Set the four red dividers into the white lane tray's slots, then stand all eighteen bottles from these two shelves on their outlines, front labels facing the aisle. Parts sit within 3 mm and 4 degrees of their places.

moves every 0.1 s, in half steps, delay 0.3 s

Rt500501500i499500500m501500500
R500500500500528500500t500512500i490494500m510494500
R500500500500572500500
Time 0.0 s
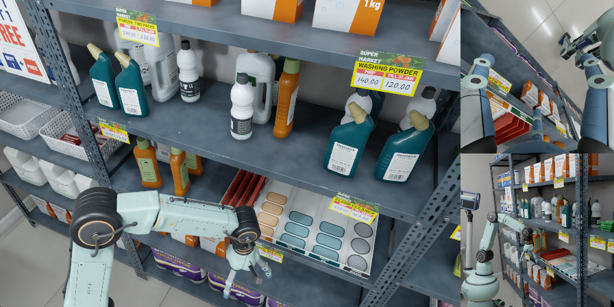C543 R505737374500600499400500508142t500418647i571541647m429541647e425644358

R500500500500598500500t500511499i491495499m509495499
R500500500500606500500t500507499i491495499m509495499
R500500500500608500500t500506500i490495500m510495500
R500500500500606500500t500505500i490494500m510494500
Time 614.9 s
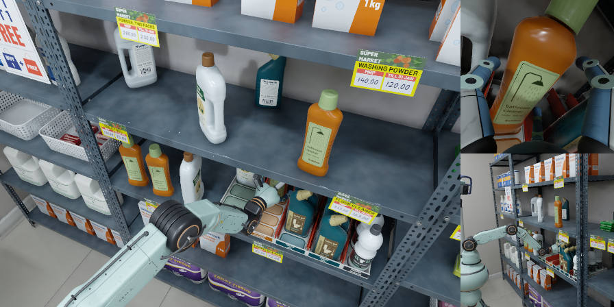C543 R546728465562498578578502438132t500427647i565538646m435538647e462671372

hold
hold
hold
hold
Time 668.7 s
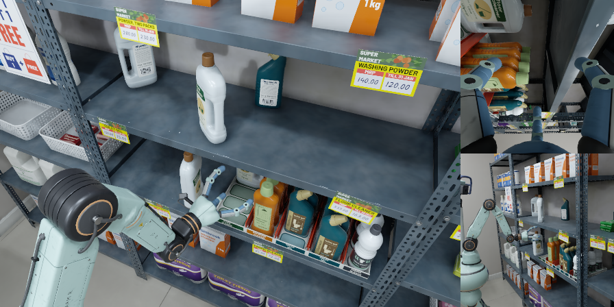C543 R495690419568499574534412467129t500429647i563537646m437537646e429614344

R466456514475510475500
R468458517474508477500
R472462519474508477500
R472462519472510477500
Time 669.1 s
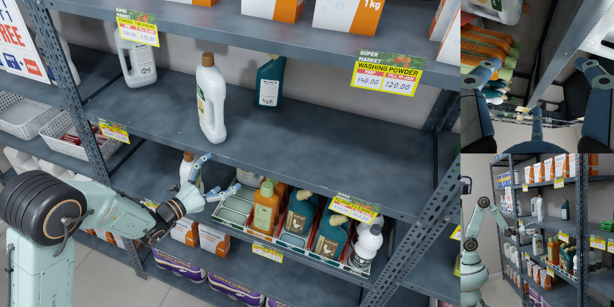C543 R488681421572499569517403481129t500429647i563537646m437537646e418608338

R472464521472510477500
R472462521472508477500
R474464521472508479500
R474466521472510479500
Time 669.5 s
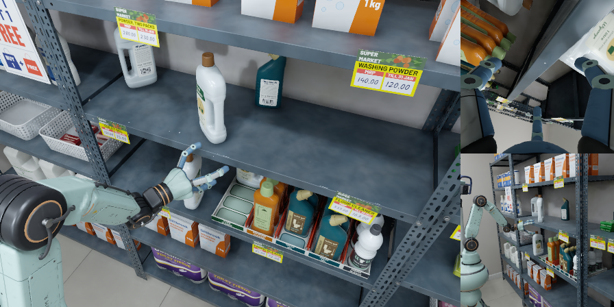C543 R481671425578499563496400503129t500429647i563537646m437537646e412605334

R473466523472510479500
R473466523472508481500
R474464521470508481500
R474464521470510481500
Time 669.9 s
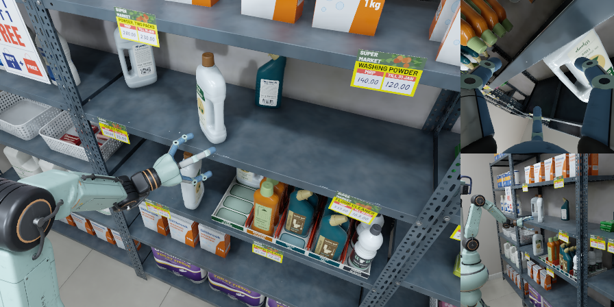C543 R475663430582498558481405524129t500429647i563537646m437537646e409605332

R474466521470510481500
R473466523470508483500
R473466523470508483500
R474466521470510483500
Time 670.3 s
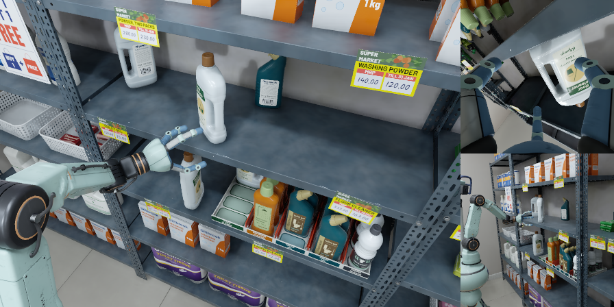C543 R469655434585499552470417546129t500429647i563537646m437537646e406604333

R476468521470510483500
R475466523468508482500
R477466524468508484500
R479468522468508484500
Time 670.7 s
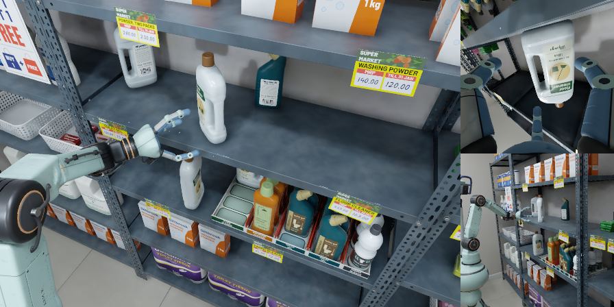C543 R464647439589499546465434566129t500429647i563537646m437537646e404605335

R479472522468508484500
R482474520467506486500
R488476521467506486500
R494478521469506487500
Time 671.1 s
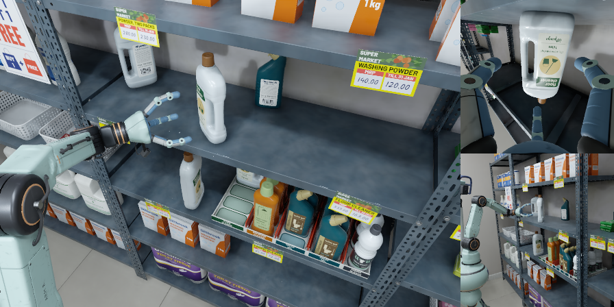C543 R459640444591498540463457582129t500429647i563537646m437537646e403606339

R497482524469504487500
R502486522471502489500
R504490517477502491500
R507494513485502494500
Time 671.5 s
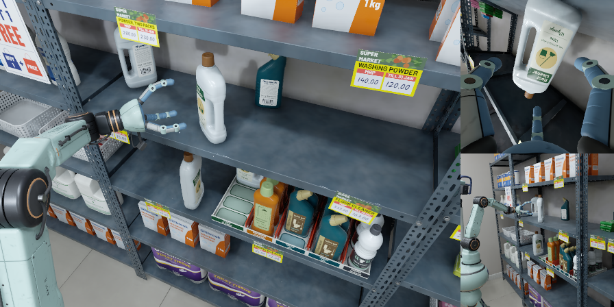C543 R457635448593499536464483592129t500429647i563537646m437537646e402608343

hold
R502498502498500498500
hold
R500500500
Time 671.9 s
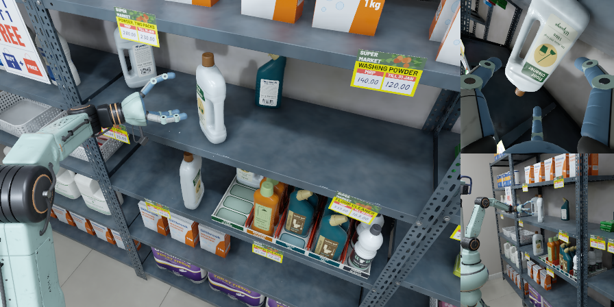C543 R458633452594499535465499594129t500429647i563537646m437537646e402610347

hold
hold
hold
Ri498498500m502499500
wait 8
R515500514
R529500529
R542500541
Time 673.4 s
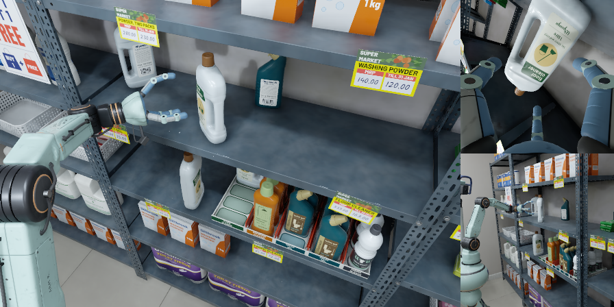C543 R458633452594498535465500594126t500429647i561535646m439536646e402610347

R546500543
R544500535500500500500
R541500527
R538498518502500500500
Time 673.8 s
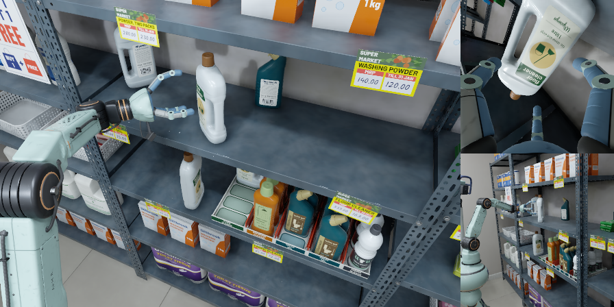C543 R463632457594498534466500594126t500429647i561535646m439536646e403613352

R535500514
R531500511500500500500
R527500511
R517500506
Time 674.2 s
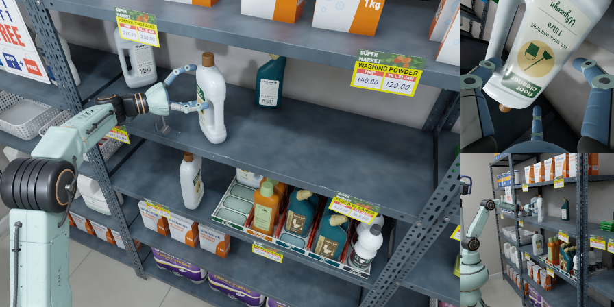C543 R473632464594498534466499594126t500429647i561535646m439536646e406617358

hold
hold
hold
Rt500514501i487493501m512493501
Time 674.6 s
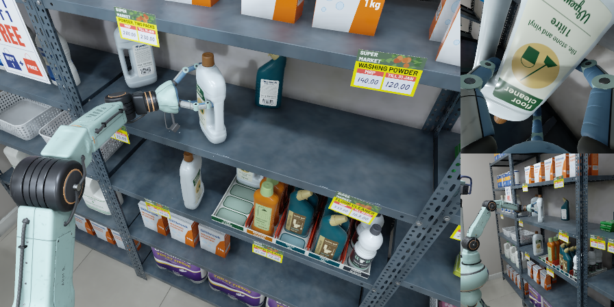C543 R479632466594499534466499594126t500429647i561535646m439536646e409618360

hold
Rt500514500i488493500m511493500
Rt500517500i491494499m509495499
Rt500520501i489491499m510493499
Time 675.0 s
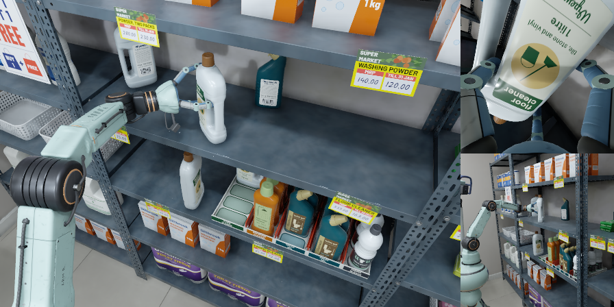C543 R478632466594498534466499594121t500431647i559534646m441534647e409618360

Rt500525500i488488499m512490499
Rt500530499i486484499m513486499
Rt500532499i485480499m514483499
Rt500532498i486478498m514479498
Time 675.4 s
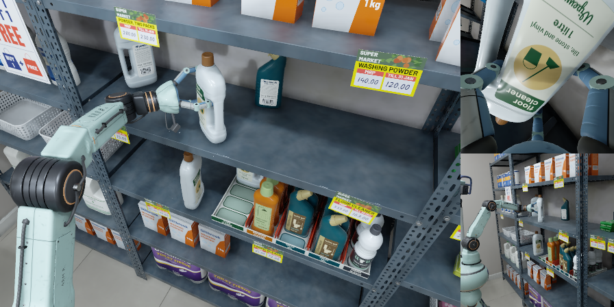C543 R479632465594498534466499594105t500436647i550531646m450531646e409618360

hold
hold
R498498502
R498494502
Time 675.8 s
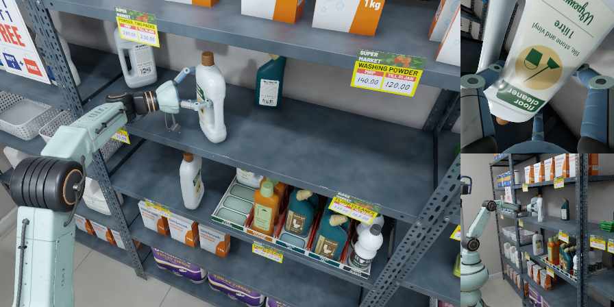C543 R479632465594499534466499594102t500439648i549531646m451531646e409618360

R500488502
R500480500500500500500
R500470496t500515497i495495500m501493500
R499466494500500500500t500516498i493492501m501489501
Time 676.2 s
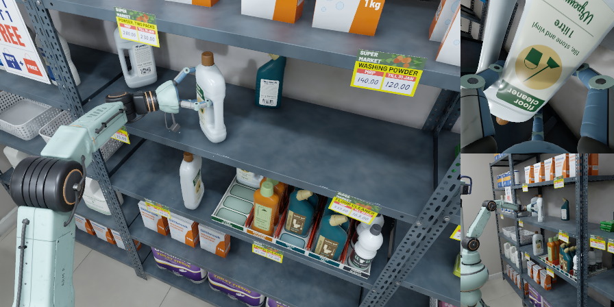C543 R479632466594499534466499594102t500439648i549530646m452531646e409618360

R498474496t500519497i490489500m502485500
Rt500526498i487485500m502480500
Rt500532497i485481499m505479499
Ri485479498m507478498
